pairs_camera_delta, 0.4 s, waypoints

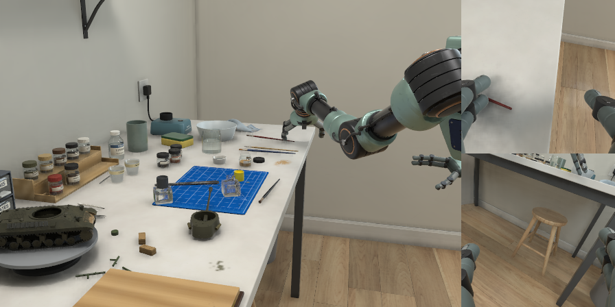R 673 66 1574, -98 18 -11, -19 -57 79, 126, tips 0 -75 146, 12 74 147, -12 74 147. L 253 -66 1601, 12 49 87, 99 0 -14, 105, tips 0 61 145, 12 -59 146, -12 -64 146. Camera 1162, 0 -96 -28

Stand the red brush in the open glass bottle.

R: position x=+0 y=+0 z=+0 rotation rx=+0.1 ry=+0.0 rz=+0.0 | L: position x=+8 y=-21 z=+14 rotation rx=+0.0 ry=+0.4 rz=+0.0 grip=-14 thumb thumb_x=+0 thumb_y=-5 thumb_z=+0 index index_x=+0 index_y=+7 index_z=+0 middle middle_x=+0 middle_y=+13 middle_z=+1
